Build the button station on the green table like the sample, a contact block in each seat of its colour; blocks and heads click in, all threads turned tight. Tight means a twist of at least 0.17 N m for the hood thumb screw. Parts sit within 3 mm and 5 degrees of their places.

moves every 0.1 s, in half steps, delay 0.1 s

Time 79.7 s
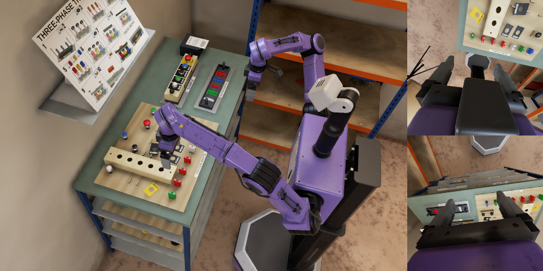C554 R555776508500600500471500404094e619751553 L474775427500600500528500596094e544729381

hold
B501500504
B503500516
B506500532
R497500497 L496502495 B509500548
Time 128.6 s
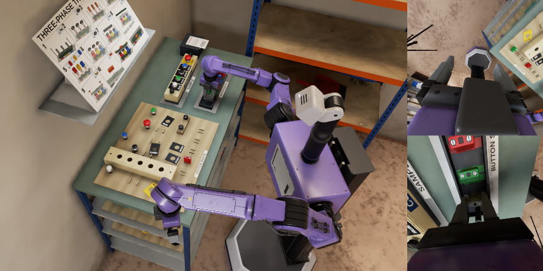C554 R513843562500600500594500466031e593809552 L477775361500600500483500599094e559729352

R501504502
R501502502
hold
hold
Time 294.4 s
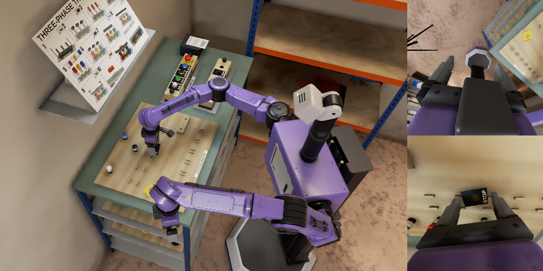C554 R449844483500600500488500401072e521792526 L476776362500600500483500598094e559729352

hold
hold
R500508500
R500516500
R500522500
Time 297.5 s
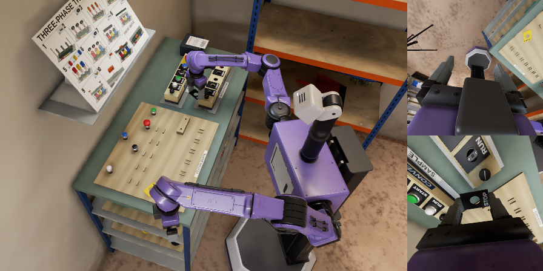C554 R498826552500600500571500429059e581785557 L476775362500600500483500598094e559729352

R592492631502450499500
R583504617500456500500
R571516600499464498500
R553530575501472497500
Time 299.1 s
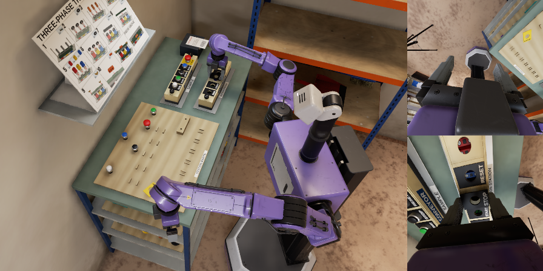C554 R522831586500600500594500465059e598791554 L476775362500600500483500598094e559729352

R502524499
R500516500
hold
hold
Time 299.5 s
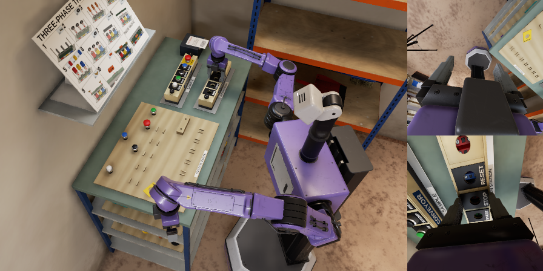C554 R522834586500600500594500465059e599792554 L476775362500600500483500598094e559729352

R499500498
hold
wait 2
R500500500500500500513
hold
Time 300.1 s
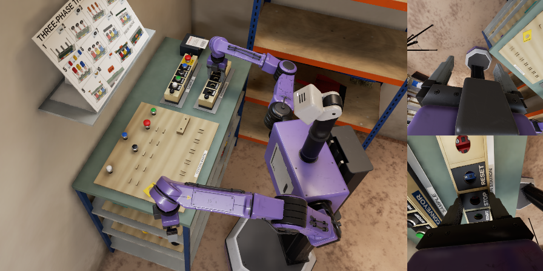C554 R522835585500600500594500465059e599792554 L476775362500600500483500598094e559729352

hold
hold
R499486496
R497460491500498500500
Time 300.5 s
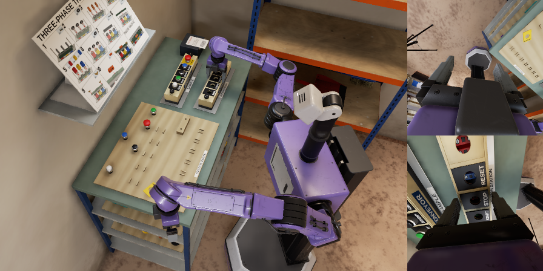C554 R522835586500600500594500465072e599792554 L476775362500600500483500598094e559729352

R486438467500492500500
R470428432500486500500
R453440396500478500500
R440466369499472498500
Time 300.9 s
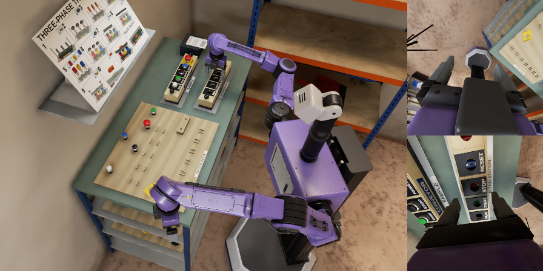C554 R519825579499600500595501470072e598789554 L477775362500600500483500598094e559729352

R432492354499468498500
R430512348499468498500
R430520347498468501500
R432524346498468501500
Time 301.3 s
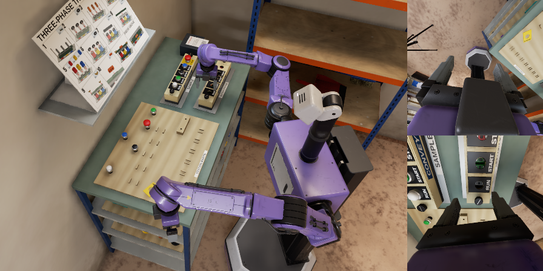C554 R507823555500600500599500487072e590787556 L476776362500600500483500598094e559729352

R432524346498466501500
R430524347498466501500
R430524347500466500500
R429526345500468500500
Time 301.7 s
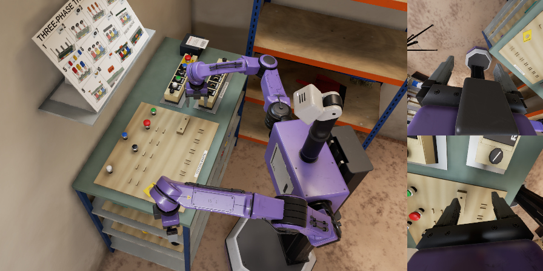C554 R495827530500600500600500507072e576786556 L477775362500600500483500598094e559729352

R429526345500468500500
R430524347498468501500
R430524347498466501500
R428524347499466503500
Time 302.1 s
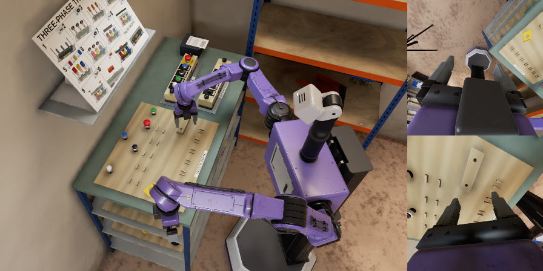C554 R483832504501600500597499525072e554786552 L476776362500600500483500598094e559729352

R427524345499468503500e376504418
R427524345499468503500e381510406
R429524345499468503500e388512391
R429524345499466503500e397514379
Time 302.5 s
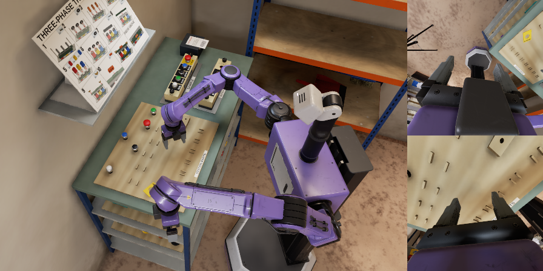C554 R471836478501600500590499544072e533786539 L476776362500600500483500598094e559729352

R429524345499466503500e409514371
R428526347499468503500e420516361
R432528352499468503500e432520354
R436530364499472503500e447520353
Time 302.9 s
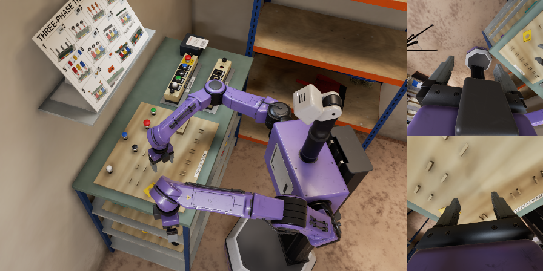C554 R459840453501600500580499560072e516789518 L476776362500600500483500598094e559729352

R445530384499476503500e466518370
R457532413499482503500e482520398
R472528444499488503500
hold
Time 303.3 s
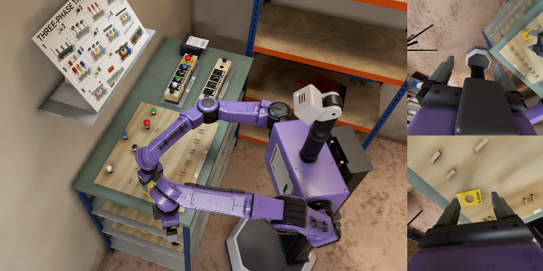C554 R450845434501600500571499570072e509792495 L476776362500600500483500598094e559729352

R493508492
hold
hold
hold
hold
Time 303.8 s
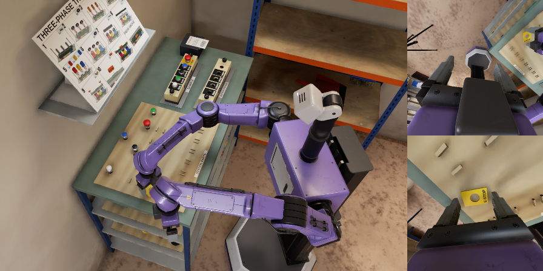C554 R449847432500600500570500572072e508793491 L476776362500600500483500598094e559729352

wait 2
R500508500
R500516500
R500522500
R500518500
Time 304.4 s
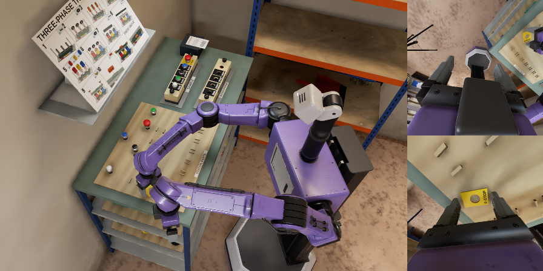C554 R449848432500600500570500571072e508794491 L476776362500600500483500598094e559729352

hold
R500504500
hold
hold
R500500500500500500479
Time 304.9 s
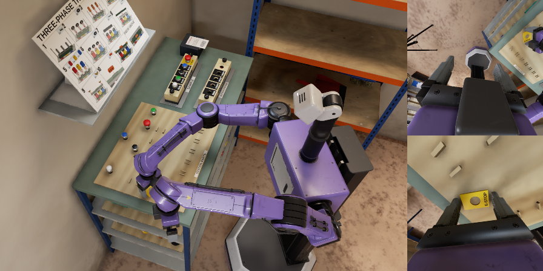C554 R449850432500600500570500572072e509794491 L476776362500600500483500598094e559729352

hold
hold
hold
R501486502
R502460506500500500490
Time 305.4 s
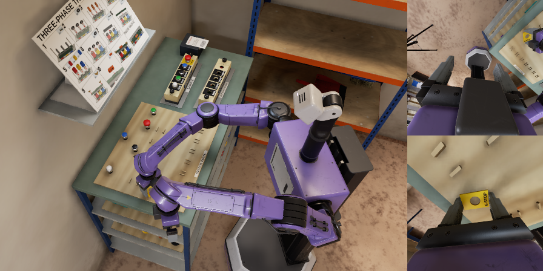C554 R449850432500600500570500572059e509794491 L476776362500600500483500598094e559729352

R510428524500504500500
R523404549500508500500e506458561
R538402584500516500500e514460597
R553420615502520499500
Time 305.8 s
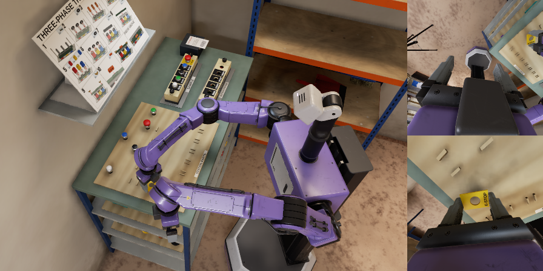C554 R450841435500600500571501570059e509790495 L476776362500600500483500598094e559729352

R561444640502526499500
R568470652501528497500
R571484657501530497500e581494643
R572492659501530496500e593502633
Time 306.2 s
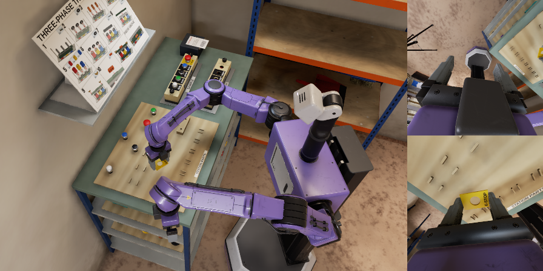C554 R459829456499600500580501560059e516784518 L476776362500600500483500598094e559729352

R574494658501530497500e604504623
R572494659501530497500e613502611
R572494659501528497500e621504600
R572496659501528497500
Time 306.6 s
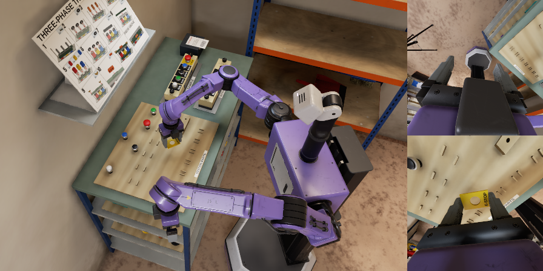C554 R472828482499600500589501546059e533784539 L476776362500600500483500598094e559729352

R572496659501530497500
R571496657499530498500
R572494659499530498500
R572494659502530499500
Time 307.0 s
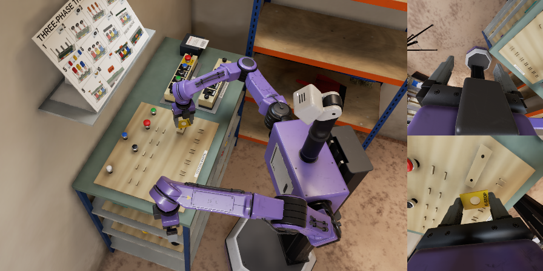C554 R484827508499600500595501530059e555785552 L476776362500600500483500598094e559729352

R572494659502530499500
R572496659502530499500
R572494659501530497500e604506508
R572494659501530497500
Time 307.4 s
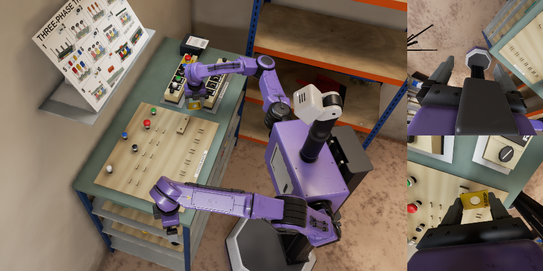C554 R496826534499600500599501513059e576788556 L477775362500600500483500598094e559729352

R572494659501530497500
R572494659502528499500
R572494659500528500500
R572494659500530500500
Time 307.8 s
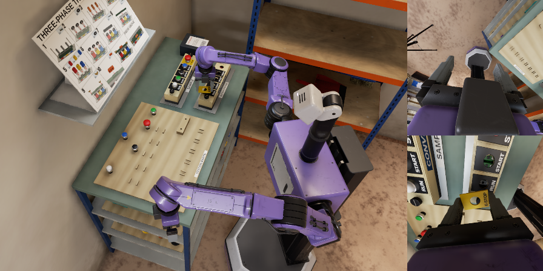C554 R508825560500600500600500496059e590789556 L476776362500600500483500598094e559729352

R571496657502530499500
R570498652502528499500
R564502641502526499500
R556504625502524499500
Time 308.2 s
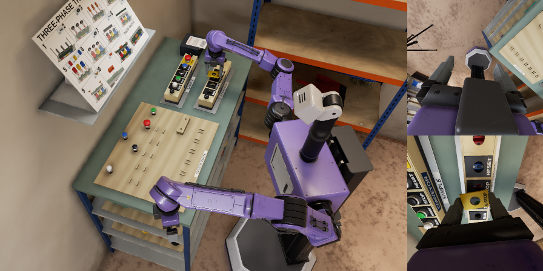C554 R520825586500600499598500480059e595790555 L477775362500600500483500598094e559729352

R546510603502520499500
R536516579502514499500
R525518555502510499500
R516518533
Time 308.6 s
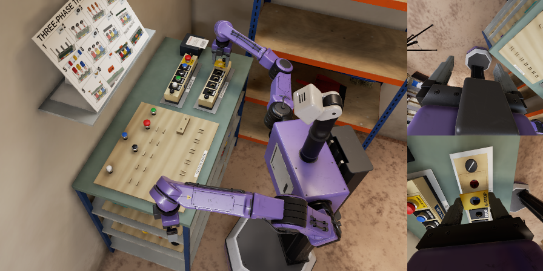C554 R529826605500600499595500468059e593790555 L476775362500600500483500598094e559729352

R508514516
hold
hold
hold
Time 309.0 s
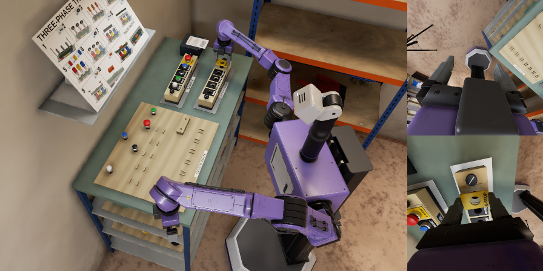C554 R531829609500600500594500466059e593791555 L476775362500600500483500598094e559729352

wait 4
R499518498
R499536498
R499540498
R499530498
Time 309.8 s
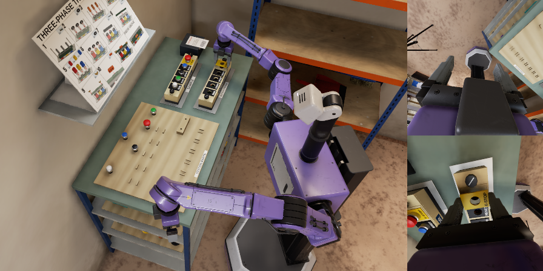C554 R531831609500600500594499466059e593792555 L476776362500600500483500598094e559729352

R500514500501500502500
hold
hold
hold
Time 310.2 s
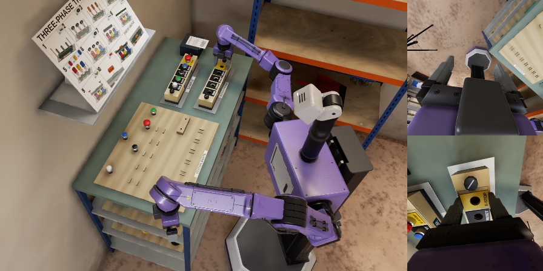C554 R530835609500600500594500466059e594793555 L476775362500600500483500598094e559729352

R500500500500500500513
hold
hold
hold
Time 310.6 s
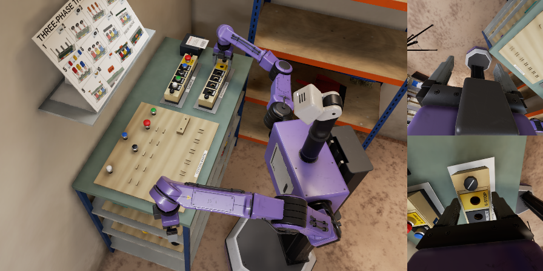C554 R530835609500600500594500466072e594793555 L476775362500600500483500598094e559729352

R499496498
R491474493
R481448483
R451432458
R422432434
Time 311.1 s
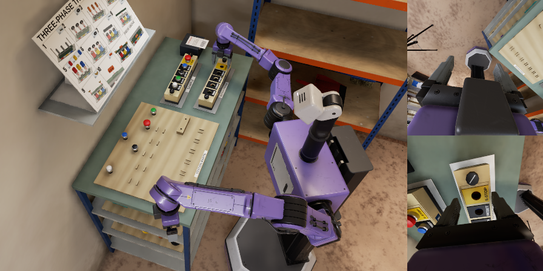C554 R529830607499600500594500466072e593792555 L477775362500600500483500598094e559729352

R392450408
R375468395
R368486389
R366494388
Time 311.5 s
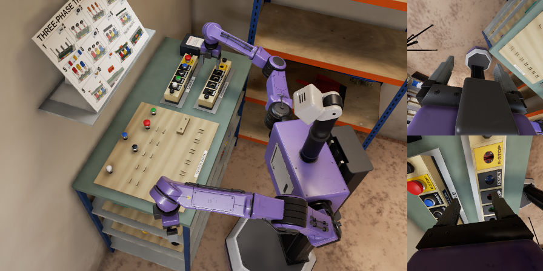C554 R511822593500600500594500466072e585787556 L477776362500600500483500598094e559729352

R365500386500498500500
R365500386
R365500386
R365500386
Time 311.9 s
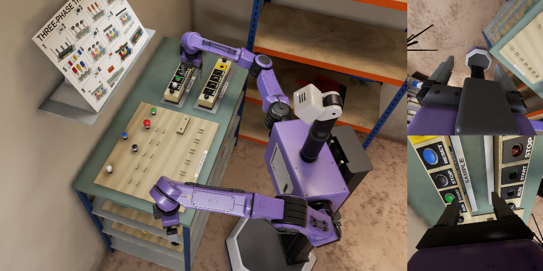C554 R488822574500600500594500466072e570786556 L477775362500600500483500598094e559729352

R365500386
R365502386
R367512385
R371526390501498502500
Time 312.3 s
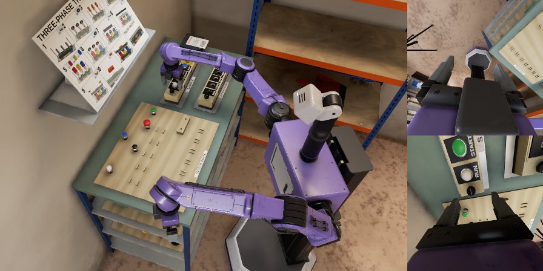C554 R465822555501600500594499466072e549784549 L476775362500600500483500598094e559729352

R389552405
R411574425e421522432 Le501500502
R441582453
R468576475
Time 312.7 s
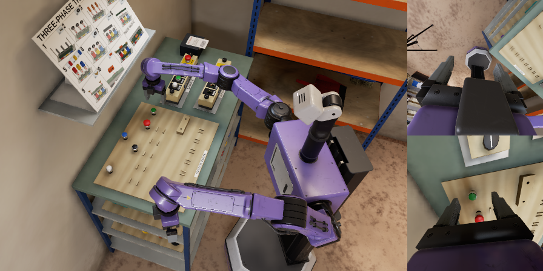C554 R446831540501600500594499467072e531784537 L476776362500600500483500598094e559729352

R487550494
hold
R501506502
hold
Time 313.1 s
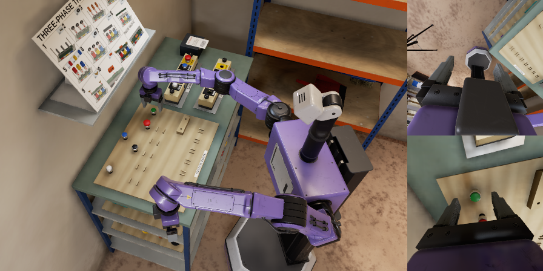C554 R443839538500600500594500467072e527788533 L476775362500600500483500598094e559729352

hold
hold
R500500500
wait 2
R500516500500500500474
R500530500
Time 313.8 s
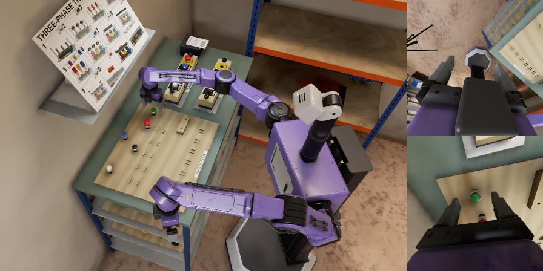C554 R444839538500600500594500467072e527788534 L476776362500600500483500598094e559729352

R501536502
R501530502
R500518500
hold
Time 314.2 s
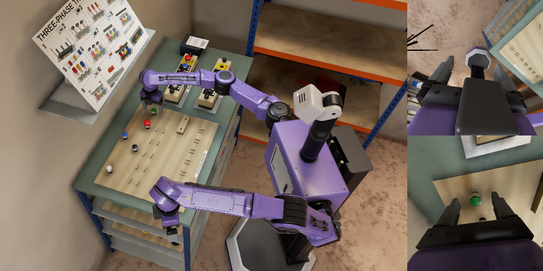C554 R443844538500600500594500467072e527790534 L476776362500600500483500598094e559729352

hold
hold
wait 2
R500500500500500500472
hold
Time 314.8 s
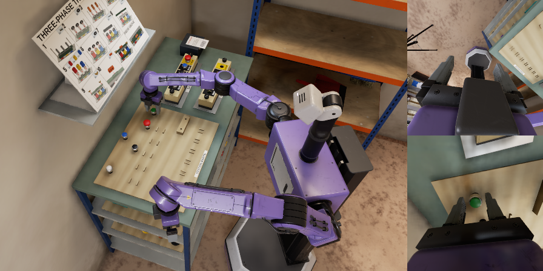C554 R443845538500600500594500467046e527790534 L476776362500600500483500598094e559729352

hold
hold
R503486501
R503460501
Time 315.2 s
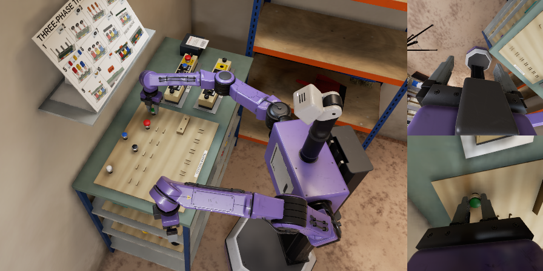C554 R443845538500600500594500467028e527790533 L476776362500600500483500598094e559729352

R510422505
R522388509e514468516
R548374522e535466534
R576376537e561472553
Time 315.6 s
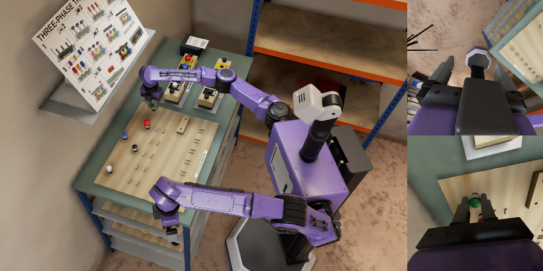C554 R445835539500600500594501467028e529786535 L476776362500600500483500598094e559729352

R605400552
R629432565
R644466573499502498500
R653490574
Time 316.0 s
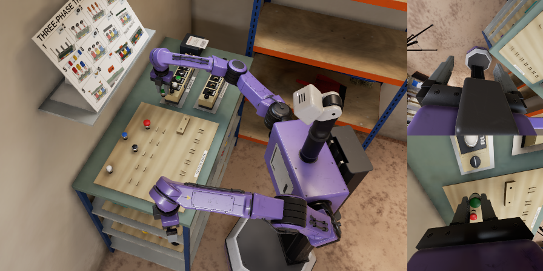C554 R460817546499600501594502467028e542783545 L476776362500600500483500598094e559729352

R655502573
R655508573
R653512574
R648516572499502496500e634520515
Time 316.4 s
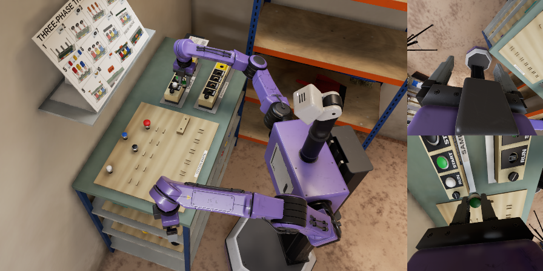C554 R485816558499600501594502466028e566786555 L476775362500600500483500598094e559729352

R635522565
R617530557
R592538544
R564546531
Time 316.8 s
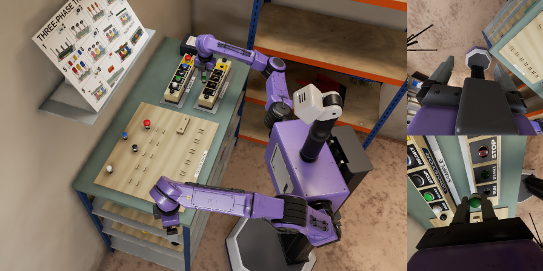C554 R508819569500600500594501465028e587790556 L477775362500600500483500598094e559729352

R538544519
R520534510
R508520504
R504510501
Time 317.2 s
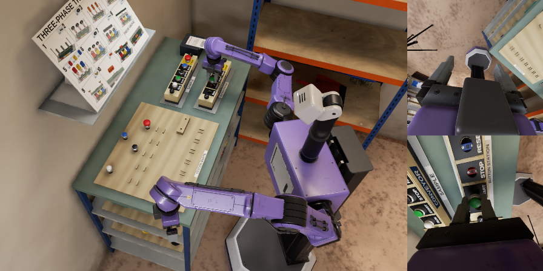C554 R517826573500600500594500465028e596793555 L477775362500600500483500598094e559729352

hold
hold
hold
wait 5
R499516503
